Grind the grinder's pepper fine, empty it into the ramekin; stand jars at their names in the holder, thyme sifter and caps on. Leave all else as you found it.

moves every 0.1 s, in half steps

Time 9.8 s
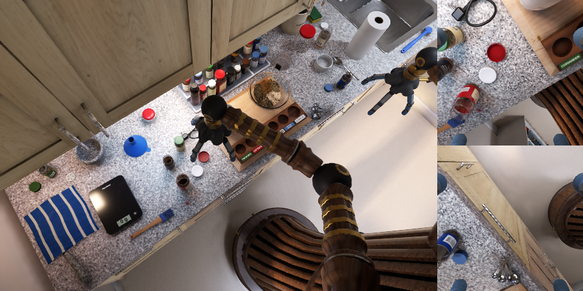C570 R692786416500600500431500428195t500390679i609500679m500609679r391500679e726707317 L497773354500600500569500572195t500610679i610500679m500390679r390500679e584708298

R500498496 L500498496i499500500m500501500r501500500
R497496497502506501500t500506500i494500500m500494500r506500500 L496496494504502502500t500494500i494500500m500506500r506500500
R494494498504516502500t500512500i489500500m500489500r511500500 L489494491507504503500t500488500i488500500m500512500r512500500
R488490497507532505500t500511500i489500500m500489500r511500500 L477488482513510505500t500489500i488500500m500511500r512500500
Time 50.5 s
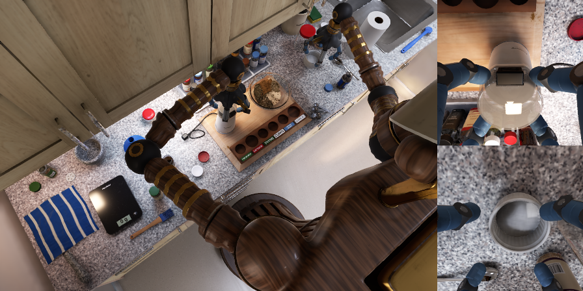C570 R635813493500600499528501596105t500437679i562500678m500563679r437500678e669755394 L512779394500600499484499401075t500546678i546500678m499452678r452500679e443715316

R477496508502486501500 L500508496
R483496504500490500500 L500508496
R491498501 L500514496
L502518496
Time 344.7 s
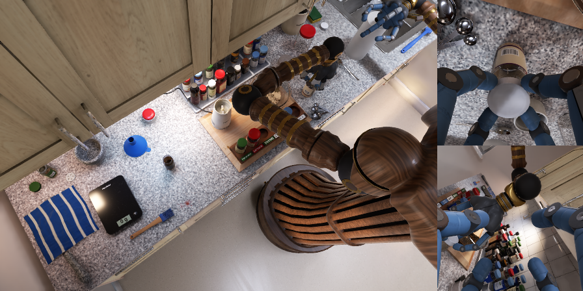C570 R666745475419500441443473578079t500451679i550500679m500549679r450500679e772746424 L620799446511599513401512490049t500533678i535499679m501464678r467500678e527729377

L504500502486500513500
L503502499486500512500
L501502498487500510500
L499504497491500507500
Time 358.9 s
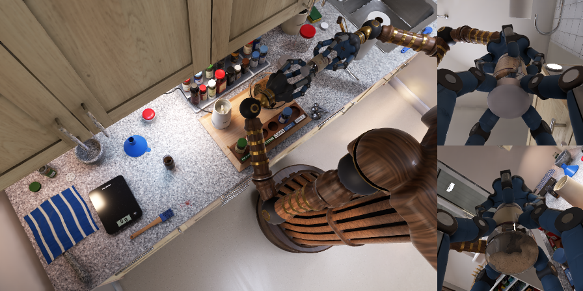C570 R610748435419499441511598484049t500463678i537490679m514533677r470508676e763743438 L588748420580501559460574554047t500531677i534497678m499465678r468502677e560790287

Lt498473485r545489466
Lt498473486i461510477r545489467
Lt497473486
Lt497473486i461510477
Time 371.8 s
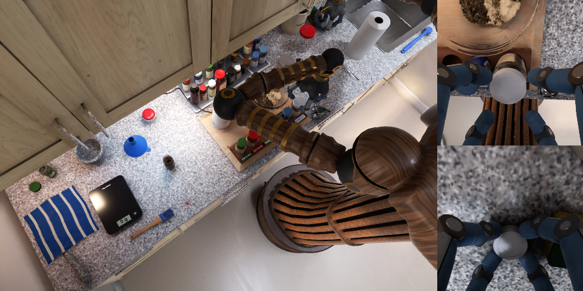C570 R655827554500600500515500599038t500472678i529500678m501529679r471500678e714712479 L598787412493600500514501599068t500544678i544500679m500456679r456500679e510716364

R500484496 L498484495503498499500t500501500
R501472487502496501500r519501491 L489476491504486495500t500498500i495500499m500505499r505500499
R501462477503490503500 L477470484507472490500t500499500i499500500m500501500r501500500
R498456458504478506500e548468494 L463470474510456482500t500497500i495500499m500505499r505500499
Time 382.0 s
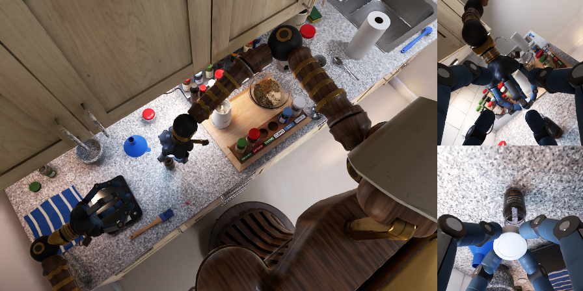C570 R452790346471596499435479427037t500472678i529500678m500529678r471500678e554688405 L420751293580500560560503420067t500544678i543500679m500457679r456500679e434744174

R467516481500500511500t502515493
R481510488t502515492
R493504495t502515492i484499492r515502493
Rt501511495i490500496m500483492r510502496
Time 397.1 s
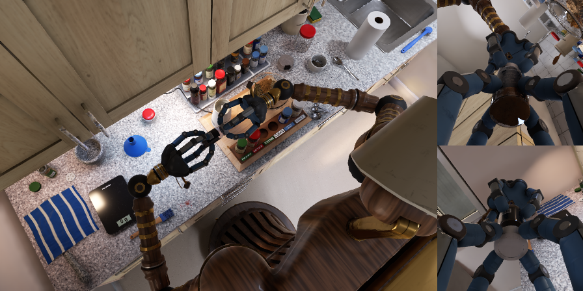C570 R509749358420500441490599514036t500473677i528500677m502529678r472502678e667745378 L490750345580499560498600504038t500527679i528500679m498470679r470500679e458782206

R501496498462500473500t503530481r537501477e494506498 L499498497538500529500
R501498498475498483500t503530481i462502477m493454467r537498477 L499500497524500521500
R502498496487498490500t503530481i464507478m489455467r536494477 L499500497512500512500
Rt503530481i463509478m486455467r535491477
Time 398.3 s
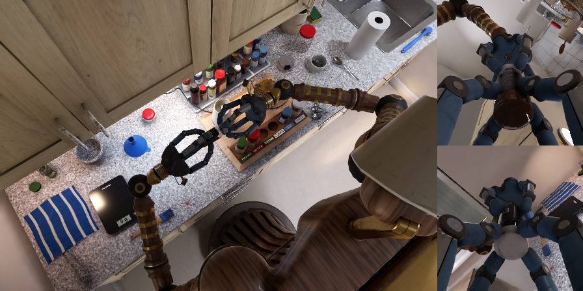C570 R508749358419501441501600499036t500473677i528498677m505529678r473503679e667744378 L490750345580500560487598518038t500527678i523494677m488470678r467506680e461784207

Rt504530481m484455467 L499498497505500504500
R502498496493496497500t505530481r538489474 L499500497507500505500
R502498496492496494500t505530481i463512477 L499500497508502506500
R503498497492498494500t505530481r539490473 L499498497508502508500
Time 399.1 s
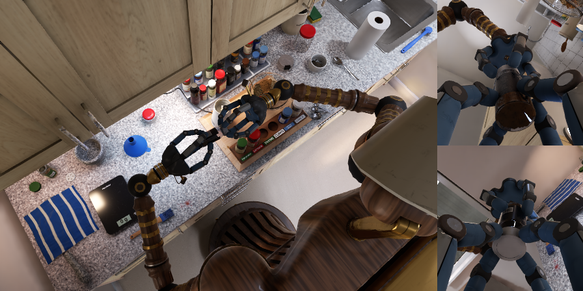C570 R508749358419500441504600494036t500473677i525503676m496529678r470497679e667745377 L490751345580500559483596522034t500526677i519486674m480472677r469514679e462784208

Rt504530481r542498472
Rt504530481
Rt504530481i467503480m495455467
Rt504530481r542499471
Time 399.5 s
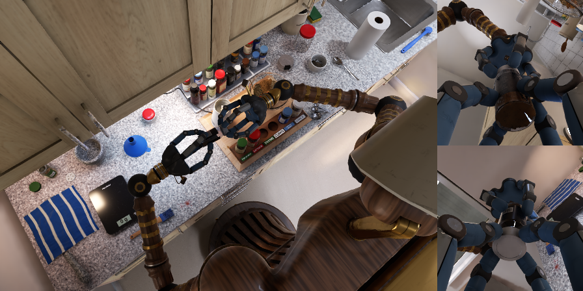C570 R508749358419500441504600494036t500473677i525503676m496529678r470497679e667745377 L490751345580500559483596522034t500526677i519486674m480472677r469514679e462784208

R503498497498496499500t504530481i467502480 L497496497502498501500
R503498497504496502500t504530481 L497496497499498497500
R502500496507498503500t504530481m496455467r542500471 L497498497493500495500
R503500497508498506500t504530481i468501480 L497498497492500492500
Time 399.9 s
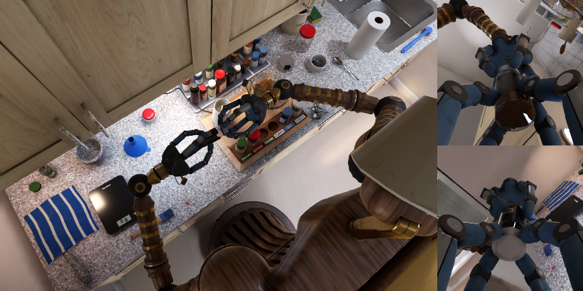C570 R508749358419500441502600498036t500474677i525504676m494529677r469496680e667746377 L490751345580501559486597518035t500526678i519487675m480472677r469513679e461784208

R504500495510498507500t504529481r543502471 L497498497492500492500
R504500495510498507500t503529481i469498481m500455467 L496496498492500492500
R503498497507498505500t503529481i470496482m502455468r544505470 L496496498493500495500
Rt503529482i470495482m503455468r544506470 Li465510475m516544471r548490468
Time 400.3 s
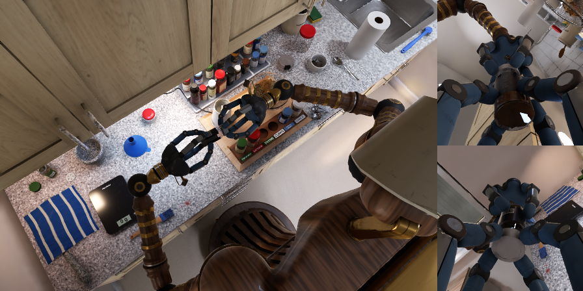C570 R508749358419500441498600503035t500474677i524505675m492529677r469495680e667748376 L490750345581500559490599513036t500526678i520488675m482471678r469512680e460783208

Rt503529482i470494482m504455468r544507470 Lt500476485i469510478m516540474r543491472
Rt503529482 Lt500493494i489509492m515521488r522491487
Rt503529482i470493483m505455468r544508470 Lt500511500i513509502m515496499r497491497
Rt503529482i469494482 Lt500515501i521508503m513486501r488492499
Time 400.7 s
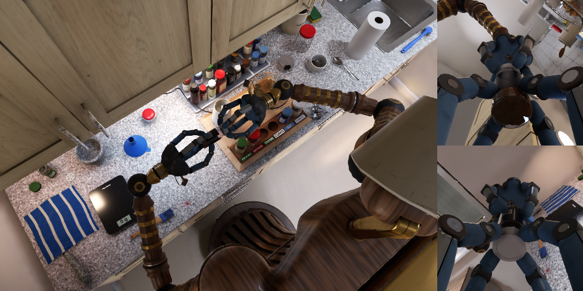C570 R508749358419500441498600503036t500473678i526502678m497529678r470498679e667748376 L490750345581500559490599513043t500533677i530493677m492470677r470507677e460783208

Rt503529481i468496480 Lt500516502i520508502m510483502r484492501
Rt503530481i466497479 Lt500509501i515507501m508485502r488494502
Rt503526485i472497484m500460474r536506477 Lt500502501i505503501m504495501r496496501
Rt502526485i472496484 Lt500499500i499501500m501501500
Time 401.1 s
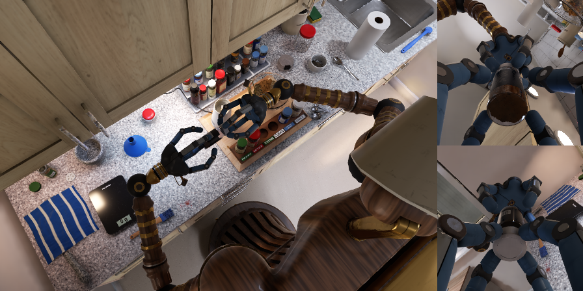C570 R509749358420500440498600504036t500473678i527502678m498529678r471499678e667748376 L490750345580500559490599513070t500544679i546501679m501454679r456500679e460783208

Rt502526485 Lr501500500
Rt502526484m499459472
Rt502522488i477497488m498465478r530506483
Rt502522488m498465478
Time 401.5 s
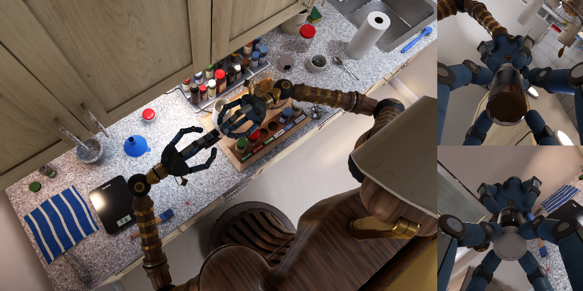C570 R509749358420500440498600504036t500473678i527501678m499529678r471500678e667748376 L490750345580500559490599513068t500543679i544501679m500456679r457500679e460783208

Rt502522488
Rt502522487
Rt502522487
R498500495t502522487i476498487
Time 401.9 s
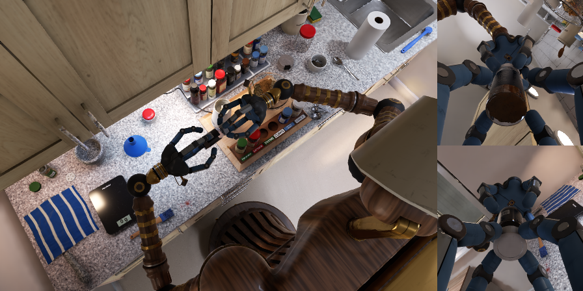C570 R508749358420500440498600504037t500473678i528500679m500529678r471500678e667748376 L490750345580500559490599513068t500543679i544501679m500456679r457500679e460783208

Rt502522487
Rt502522487
R502498496t502522487
Rt502522488
Rt502522488 B500501499
Rt502522488 B499508490
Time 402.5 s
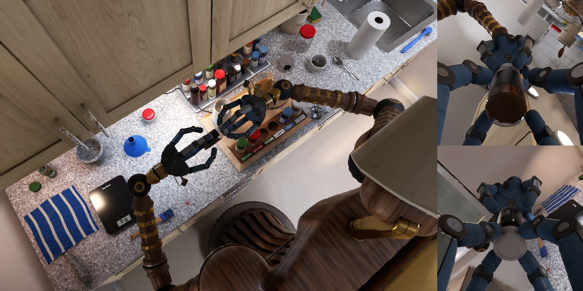C570 R508749358420500441498600504037t500473678i528500678m500529678r471500678e666748376 L490750345581500559490599513068t500543679i544501679m500456679r457500679e460783208

Rt502522488 B497521474
Rt502522488 B495535457
Rt502522488 B494545445
Rt502522488m498465479 B494552437
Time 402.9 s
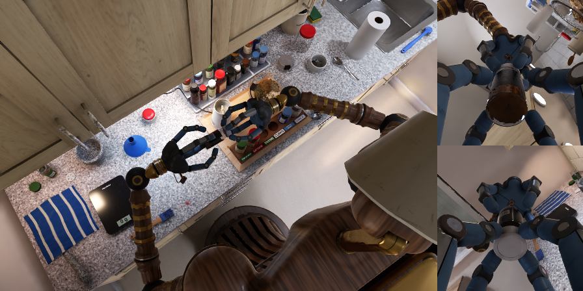C570 R512749355413500450498600504037t500473678i528500678m500529678r471500678e670748355 L492750344587500550492599514067t500543679i544501679m500456679r457500679e446783211

Rt502522488 L498500495 B494555433
Rt502522488 B494554434
Rt502522488 B495548440
Rt502522488 B496540450
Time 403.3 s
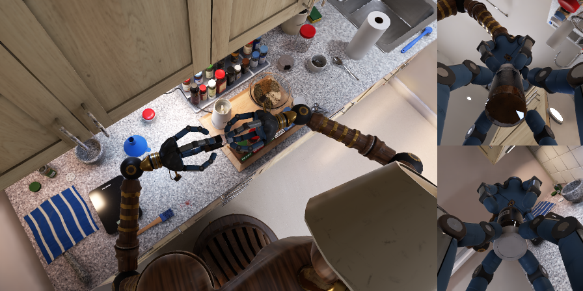C570 R514749348405500468499600504037t500473678i528500679m500529678r471500678e670748318 L492750342595500532495599516067t500543679i544501679m500456679r457500679e422783221

Rt502522488 B497528465
Rt502522488r530504483 B498514482
Rt502522488
Rt502522488
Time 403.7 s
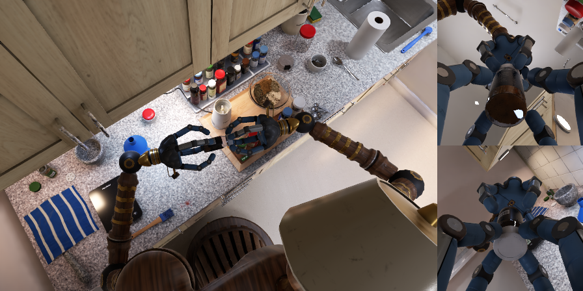C570 R514749347403501475499600504037t500473678i528500679m500529678r471500678e669748305 L492750342597500525496599516067t500543679i544501679m500456679r457500679e415783226

Rt502522487i475499486
Rt502522487
Rt502522487
Rt502522488
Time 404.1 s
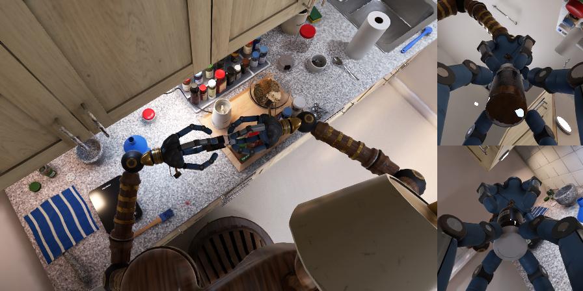C570 R516749347403500475499600504037t500473678i528500678m500529678r471500678e669748305 L494750342597500525496599516067t500543679i544501679m500456679r457500679e415783226

Rt502522488m497465479
Rt502522488
Rt502522488
Rt502522488
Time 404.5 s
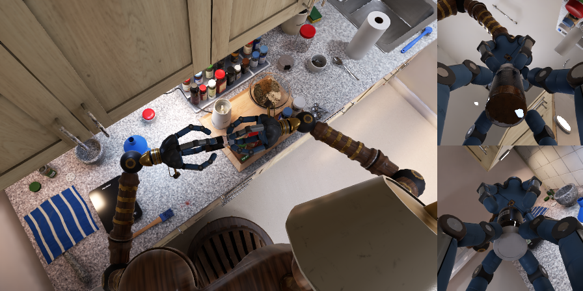C570 R515749347403500475499600504037t500473678i528500678m500529678r471500678e669748305 L493750342597500525496599516067t500543679i544501679m500456679r457500679e415783226

R502498496t502522488 L495498496
R505498498t502522488r529504483 L488498493
R511498500t502522488 L474500489
R516500503503500499500t502522488 L460500487
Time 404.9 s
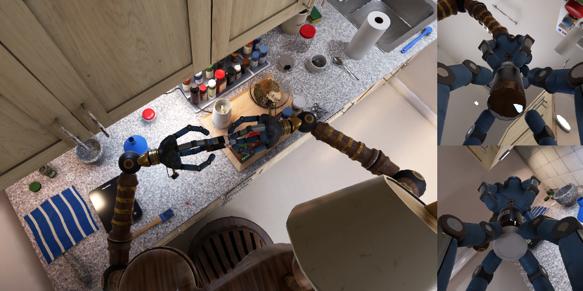C570 R517749347403500475499600504037t500473678i528500678m500529678r471500678e669748304 L491750341597500525496599516067t500543679i544501679m500456679r457500679e414783224

R523500508512500497500t502522487 L447500486
R529502514522498494500t502522487 L437502484501500503500t500501500i500499500m500499500r499500500
R531504520534496491500t502522488 L426510484499500506500t500506500i506499500m500494500r493500500e470480483
R529504523547494487500t502522488 L419518487501500509500t500512500i512500500m500488500r488500500e463474484
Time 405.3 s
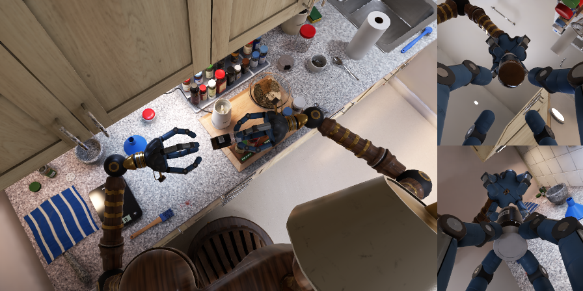C570 R523750351404509474503598520037t500473678i528500678m500529678r471500678e672743304 L477751338597503526493599516071t500545679i545500679m500455679r455500679e410780220

R528506525554492486500t502523486i473499484m497463477r531504481 L413522491502498512500t500514500i515500500m500485500r485500500e462472488
R530506526555490484500t502526484i469499481m497460474r535504478 L409528494500498515500t500510500e458470491
R532506527555488484500t502529482i465499477m497457470r539504475 L410532492499500517500e457468495
R532506527555484484500t502530481i463499476m497455468r540504473 L410532492500500520500m500498500e456466496
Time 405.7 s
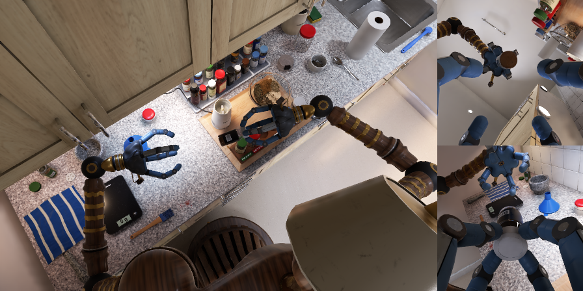C570 R530753357408530475511581558036t500473678i527501678m500529678r471500678e676733309 L458758337596512527483597516099t500559679i559500679m500441679r441500679e402774217

R529506528553480483500t502530481 L409534494500500520500e455464498
R529506528553478483500t502530481i463498476m498456469 L411536495500500522500e456462501
R529508528551476483500t502530481 L413538495500500522500e458462502
R530508526551474483500t502530481 L414538494499500523500e459462500
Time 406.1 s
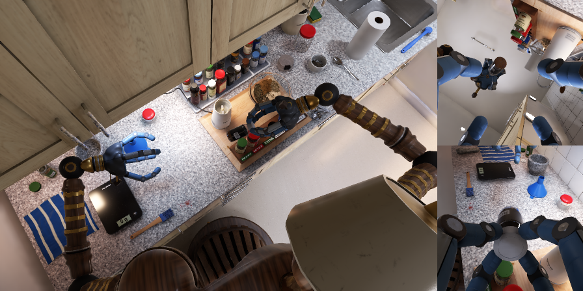C570 R536755364417551477507550586036t500473678i527501678m500529678r471500678e677724316 L438766336593527527468594516100t500560679i560500679m500440679r440500679e393766216

R530506526549472482500t502530481 L412540493498498525500e461462499
R530506526546470483500t502530481 L413540491499498528500e464462498
R530508526545466482500t502530481 L416542488499498528500e467462495
R532508527543464481500t502530481 L418540489498496530500e471464492
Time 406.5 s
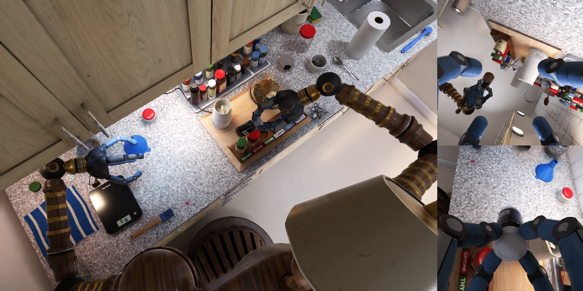C570 R544758370430569481489516598036t500473678i527501678m500529678r471500678e677714322 L418776335585544528451586515100t500560679i560500679m500440679r440500679e386758215

R530506526541464480500t502530481 L417538486499494532500e473466486
R530508526539462480500t502530481e488446538 L418538483499494532500e477468482
R530508526535458478500t502530481i463498475 L419538481499492532500e483470480
R530508526534458477500t502529481 L417536480497490533500e485472478
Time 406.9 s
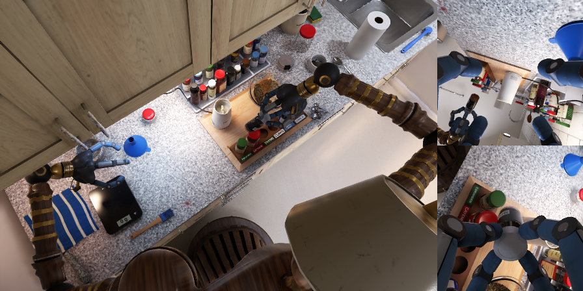C570 R551760377447583485460492591036t500473678i527501678m500529678r471500678e675703329 L399786332572562531432572512100t500560679i560500679m500440679r440500679e381752211

R529508528534456477500t502529481 L415536479496488535500e486472477
R531508529532454477500t502529481 L415534479496486535500e487474475
R530508526527454477500t502529482 L415532479495486537500e489474476
R530508526524454475500t502529482 L413532480492484538500e489474480
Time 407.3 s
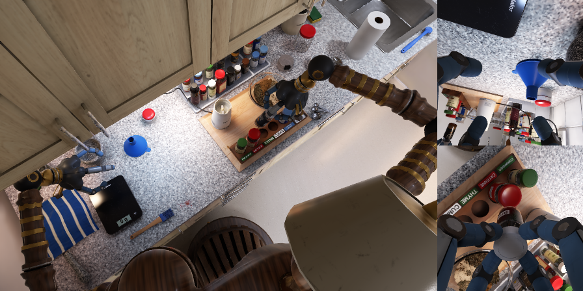C570 R558763383466593490430482569036t500473677i527501678m500529678r471500678e671694335 L380794328550579534415553502100t500560679i560500679m500440679r440500679e379746205

R530508526522452474500t502529482 L412532482491484537500e487472486
R530510526520450474500t502529482 L411532484490484539500e486474492
R528512525517452475500t502529482 L410530488487482540500e483472499
R527516524515456476500t502529482 L409530489487482540500e481472509
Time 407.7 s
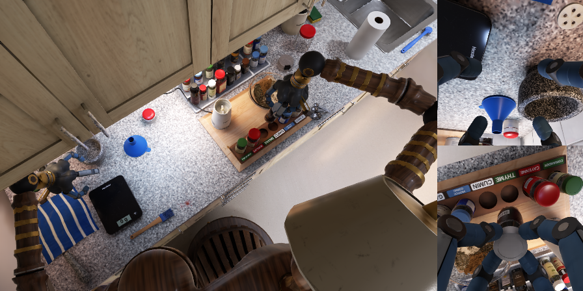C570 R564765389485599495409488540036t500473677i527501678m500529678r471500678e665685342 L361801325526591533405530490100t500560679i560500679m500440679r440500679e376740203

R523528518509464478500t502529482 L409530494485484539500
R519538512507474483500t502529482 L409530498482484538500
R510546507504484491500t502529482 L416528503482484538500
R506548502t502529482 L427522504483486534500
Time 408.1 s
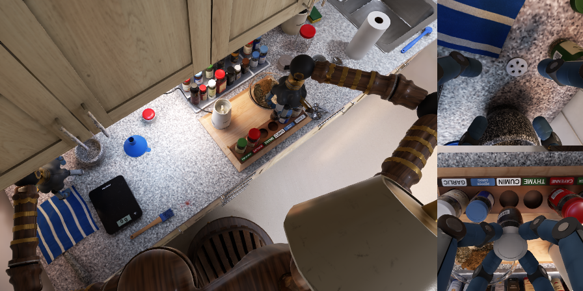C570 R568774393500600499401500515036t500473677i527501678m500529678r471500678e661685346 L337809324492598521403498475100t500560679i560500679m500440679r440500679e372735209

R505542498t502529482 L445516502486490527500
R503528497t502529482 L464510502490494518500
R502514496t502529482e493502506 L484504502495496511500
Rt502529482e493496506 L496500498
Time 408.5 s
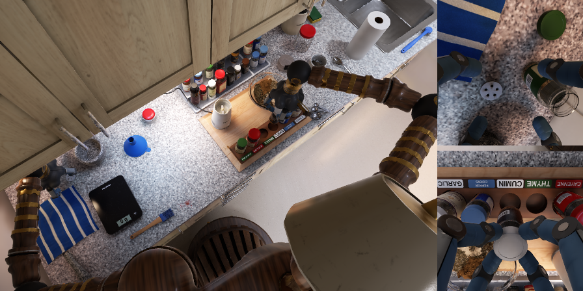C570 R569781393500600500401500515036t500473677i527501678m500529678r471500678e660689347 L327812324478597513406482471100t500560679i560500679m500440679r440500679e369733214

Rt502529482
Rt502529482
Rt502529482 L504500500
Rt502529482
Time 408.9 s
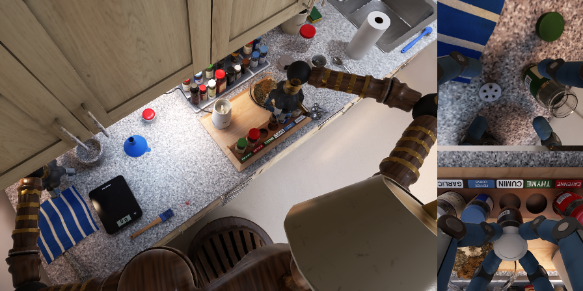C570 R569781393500600500401500515036t500473677i527501678m500529678r471500678e660688347 L327812324477597513406482471100t500560679i560500679m500440679r440500679e369733214

Rt502529482
R504498500t502529482 L504498500
Rt502529482i462497475m499456469r540505474
Rt502529482
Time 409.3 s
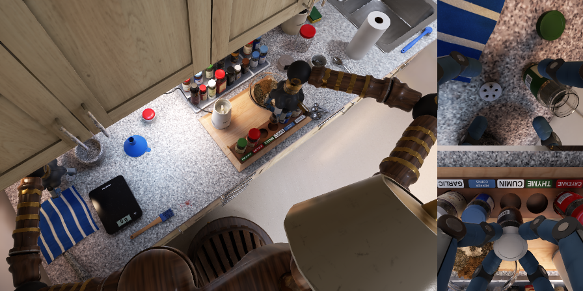C570 R569781394500600500401500515036t500473677i527501678m500529678r471500678e660688347 L327813324477597513406482471100t500560679i560500679m500440679r440500679e370733214

Rt502529482 L503498499
Rt502529482i462498475
R503500497t502529482r540504474
R504506495501500498500t502529482
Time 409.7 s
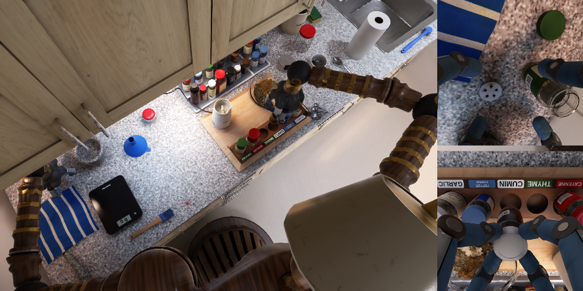C570 R569781393500600500401500515036t500473677i527501678m500529678r471501678e660688347 L327813324477597513406482471100t500560679i560500679m500440679r440500679e370733214

R505514493t502529482
R507524490499500497500t502529482
R507532488497500497500t502529482
R505532489t502529482
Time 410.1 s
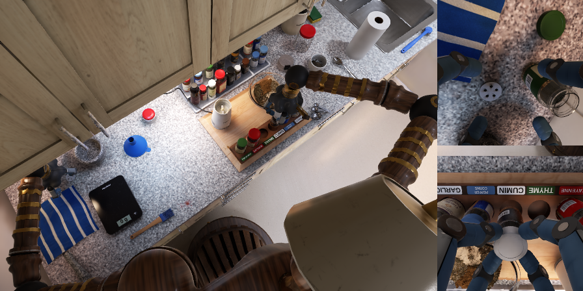C570 R570787392502600498401502515036t500473677i527501678m500529678r471501678e660691347 L327813324477597513406482471100t500560679i560500679m500440679r440500679e370733214

R503528493t502529482
R504524495t502529482
R503520497t502529482
R503520499t502529482m498455469
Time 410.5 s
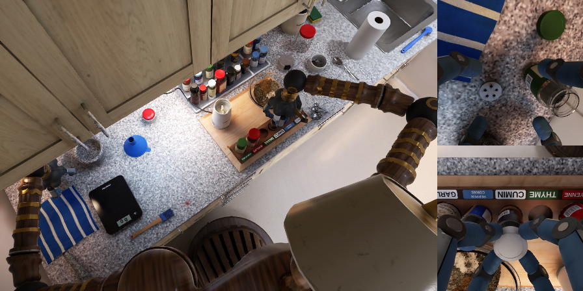C570 R570792391502600498401502515036t500473677i527501678m500529678r471501678e659695347 L327813324477597513406482471100t500560679i560500679m500440679r440500679e370733214

R503522499t502529482i462498474e491508507
R501522498t502529482
R501518498t502529482r540503474
R503512497t502529482
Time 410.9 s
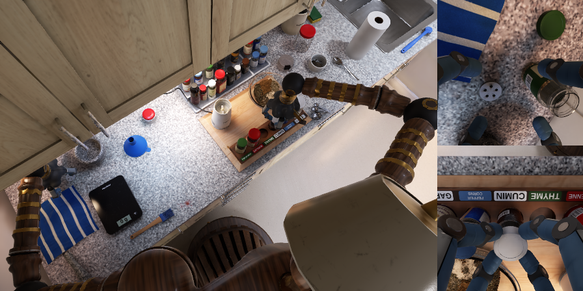C570 R570797391502600498401503515036t500473677i527501678m500529678r471501678e658697348 L327813324477597513406482471100t500560679i560500679m500440679r440500679e369734214

R503508497t502529482
Rt502529482
Rt502529482
Rt502529482
Rt502529482i462499474
Rt502521488i472499483m498466480r529503483
